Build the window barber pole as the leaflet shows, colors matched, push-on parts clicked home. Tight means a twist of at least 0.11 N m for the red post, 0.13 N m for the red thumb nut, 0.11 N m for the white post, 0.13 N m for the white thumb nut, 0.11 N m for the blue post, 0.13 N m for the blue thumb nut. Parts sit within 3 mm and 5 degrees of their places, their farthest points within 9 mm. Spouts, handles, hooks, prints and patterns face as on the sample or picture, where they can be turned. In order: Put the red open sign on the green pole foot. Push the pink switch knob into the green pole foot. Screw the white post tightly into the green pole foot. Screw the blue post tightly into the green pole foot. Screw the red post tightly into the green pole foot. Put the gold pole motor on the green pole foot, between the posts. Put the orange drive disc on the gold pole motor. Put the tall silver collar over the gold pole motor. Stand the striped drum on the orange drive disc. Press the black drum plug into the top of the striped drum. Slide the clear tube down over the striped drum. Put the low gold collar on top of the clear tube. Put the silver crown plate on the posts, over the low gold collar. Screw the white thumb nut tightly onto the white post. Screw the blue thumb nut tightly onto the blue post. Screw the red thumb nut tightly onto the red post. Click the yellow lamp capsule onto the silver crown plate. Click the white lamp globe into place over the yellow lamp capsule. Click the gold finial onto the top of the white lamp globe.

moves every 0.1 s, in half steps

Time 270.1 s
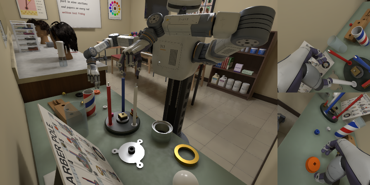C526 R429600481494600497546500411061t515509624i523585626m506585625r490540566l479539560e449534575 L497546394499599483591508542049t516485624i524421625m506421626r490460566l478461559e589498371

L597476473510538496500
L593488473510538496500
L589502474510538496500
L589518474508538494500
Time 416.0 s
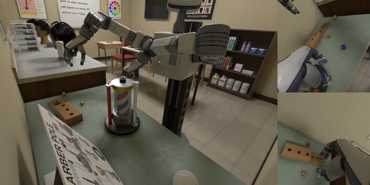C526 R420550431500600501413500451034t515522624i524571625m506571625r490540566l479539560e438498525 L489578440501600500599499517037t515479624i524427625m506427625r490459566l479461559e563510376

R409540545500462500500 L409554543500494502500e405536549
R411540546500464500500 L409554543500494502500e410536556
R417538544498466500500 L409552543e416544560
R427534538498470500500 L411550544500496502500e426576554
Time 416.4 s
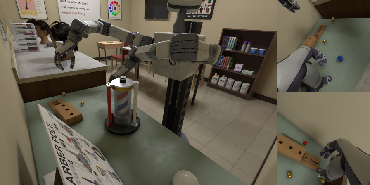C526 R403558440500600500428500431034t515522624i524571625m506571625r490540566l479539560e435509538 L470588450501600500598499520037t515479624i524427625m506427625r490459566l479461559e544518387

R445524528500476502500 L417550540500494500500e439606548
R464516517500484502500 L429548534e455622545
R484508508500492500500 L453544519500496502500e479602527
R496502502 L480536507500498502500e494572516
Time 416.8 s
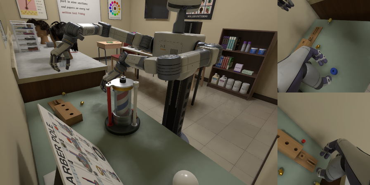C526 R396561443500600500435500424034t515522624i524571625m506571625r490540566l479539560e435513542 L458598456501600500597499523037t515479624i524427625m506427625r490459566l479461559e534539396

L496522500e502542504
hold
L500502498
hold
hold
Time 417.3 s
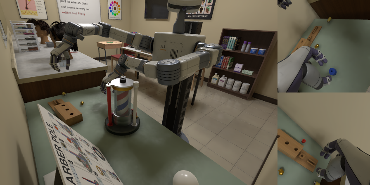C526 R396561443500600500435500424034t515522624i524571625m506571625r490540566l479539560e435513542 L458600456500600500597500523037t515479624i524427625m506427625r490459566l479461559e535544396

L498518498e504526502
R500500500 L494536496e508554506
L494550496e510568510
L496550498e512564510
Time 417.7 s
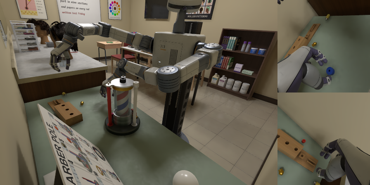C526 R396561443500600500435500424034t515522624i524571625m506571625r490540566l479539560e435513542 L457607455501600500597499523037t515479624i524427625m506427625r490459566l479461559e536553397

L498544500500498502500e514562512
L500534500e514554512
L500520500e510534508
L500508500e504514502
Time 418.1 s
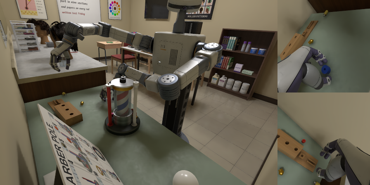C526 R396561443500600500435500424034t515522624i524571625m506571625r490540566l479539560e435513542 L457613455500600500597500524037t515479624i524427625m506427625r490459566l479461559e538563400

hold
hold
hold
Lt500495500i500505500m500505500
hold
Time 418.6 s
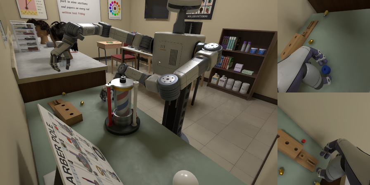C526 R396561443500600500435500424034t515522624i524571625m506571625r490540566l479539560e435513542 L457613455500600500597500524036t515478624i524428625m506428625r490459566l479461559e538563400

Li500505500m500505500
Lt500496500i500505500m500505500
Lt500496500i500505500m500505500
Lt500496500i500505500m500505500
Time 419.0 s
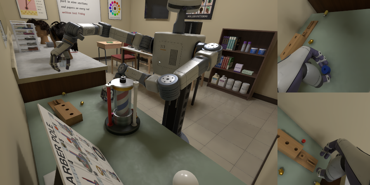C526 R396561443500600500435500424034t515522624i524571625m506571625r490540566l479539560e435513542 L457613455500600500597500524025t515474624i524434625m506434625r490459566l479461559e538563400

Lt500496500i500505500m500505500
Lt500498500i500505500m500505500
Lt500497499i500501499m500501499
Lt500491498i499503499m500503498r500500499l500500499
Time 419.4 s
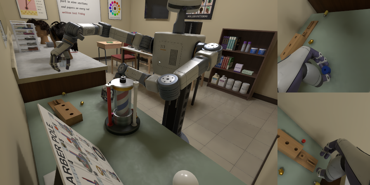C526 R396561443500600500435500424034t515522624i524571625m506571625r490540566l479539560e435513542 L457613455500600500597500524020t515473625i524438625m506438626r490459566l479461559e538563400

Lt501485496i499505498m500505497r500500497l500500497
Lt501485496i499506498m500506497
Lt501485496i499508498m499507498r500500497l501500497
Lr500500497l501499497
hold
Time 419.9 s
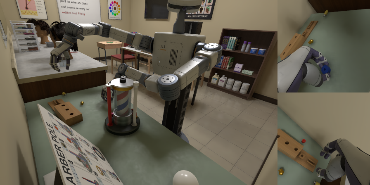C526 R396561443500600500435500424034t515522624i524571625m506571625r490540566l479539560e435513542 L457613455500600500597500524017t515470624i524439626m506438625r490460562l479461555e538563400

Lm500507497r500500497l500500498
Ll500500498
L500498500r500499497l500500498
L500482500
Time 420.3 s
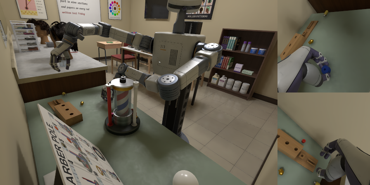C526 R396561443500600500435500424034t515522624i524571625m506571625r490540566l479539560e435513542 L457612455500600500597500524017t515471624i524439626m506439625r490459558l479460553e538563400

L502460498
L506436490500502500500r499499499l500499499
L513420480500504500500
L517404468500506500500e509428458
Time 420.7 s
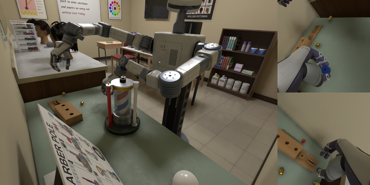C526 R396561443500600500435500424034t515522624i524571625m506571625r490540566l479539560e435513542 L458599453500600500597500522017t515471624i524439626m506439625r490458557l479459552e538558397

L521398465500506500500r500499499l500499499e513410452
L523394465500506500500e517418458
L525396465500506498500e521440467
L523394463500508498500e523446471
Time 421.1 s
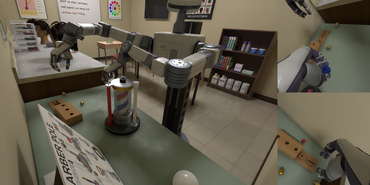C526 R396561443500600500435500424034t515522624i524571625m506571625r490540566l479539560e435513542 L463577445500600500598500518017t515471624i524439626m506439625r490457556l478458551e542543388

L523394463500508498500e527444469
L523396463500506500500e525446475
Re500500500 L525398461500506500500e529448475
L529402451500506500500
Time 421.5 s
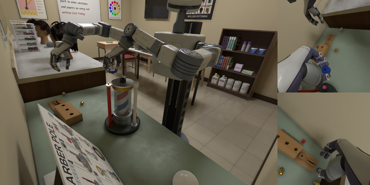C526 R396560443500600500435500424034t515522624i524571625m506571625r490540566l479539560e435513542 L468556437500600500599500513017t515471624i524439626m506439625r490457556l478458551e547531382

L540420439500506500500
L548442423500508500500e563494458
L554466413500508498500e573514454
L554492413500506498500
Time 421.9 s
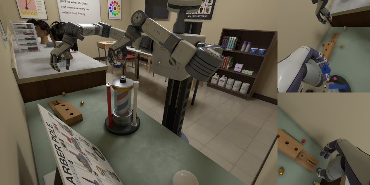C526 R396561443500600500435500424034t515522624i524571625m506571625r490540566l479539560e435513542 L478546422500600500600500508017t515471624i524439626m506439625r490457556l478458551e559529374

L548508427500504500500
L531522455
L513528480500502500500
L502522496
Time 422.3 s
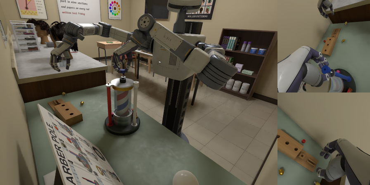C526 R396561443500600500435500424034t515522624i524571625m506571625r490540566l479539560e435513542 L484550413500600501600500506017t515471624i524439626m506439625r490457556l478458551e570534369

hold
hold
hold
Le504482496
Le518450495
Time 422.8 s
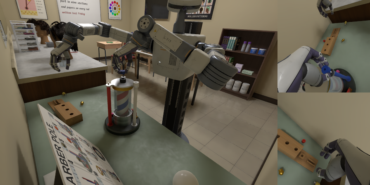C526 R396561443500600500435500424034t515522624i524571625m506571625r490540566l479539560e435513542 L484551414500600501600500506017t515471624i524439626m506439625r490457556l478458551e570534369

Le524430495
Le528424497
Le524422503
Le524422507
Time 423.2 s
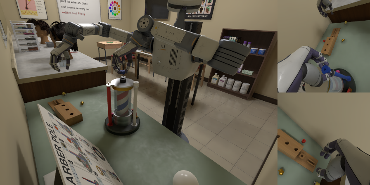C526 R396561443500600500435500424034t515522624i524571625m506571625r490540566l479539560e435513542 L484551413500600500600500506017t515471624i524439626m506439625r490457556l478458551e576519368

Le522422513
Le520424517
Le515430520
hold
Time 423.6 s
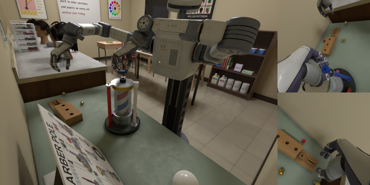C526 R396561443500600500435500424034t515522624i524571625m506571625r490540566l479539560e435513542 L484551413500600500600500506017t515471624i524439626m506439625r490457556l478458551e580504371

L500500500e502480508
hold
hold
hold
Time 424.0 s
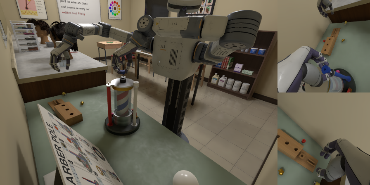C526 R396561443500600500435500424034t515522624i524571625m506571625r490540566l479539560e435513542 L484550413500600501600500506017t515471624i524439626m506439625r490457556l478458551e580501372

hold
L504508502
L506516502502500500500
L506522502
L502518500
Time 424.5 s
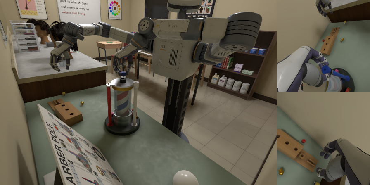C526 R396561443500600500435500424034t515522624i524571625m506571625r490540566l479539560e435513542 L484553414500600501600500506017t515471624i524439626m506439625r490457556l478458551e581502372

L500512500
hold
hold
L500502500500514500500t502485496i498509497
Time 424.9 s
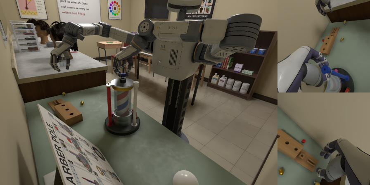C526 R396561443500600500435500424034t515522624i524571625m506571625r490540566l479539560e435513542 L484554414499600501600500506017t515470624i524439626m506439625r490457556l478458551e580503371

L502502500498530498500
L502504500498558498500
L502504500498580500500e493576480
L500502500500596500500e469618481
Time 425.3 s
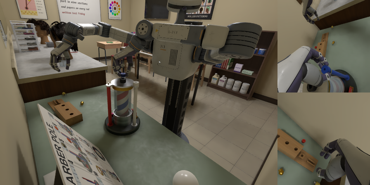C526 R396561443500600500435500424034t515522624i524571625m506571625r490540566l479539560e435513542 L485554414500600500596500471017t516470624i523439626m506439625r490457556l478458551e581511369

L500504498502606500500t500484495e446622495
L502504498502614498500
L502504500500616500500
L500504500500618500500e411518538
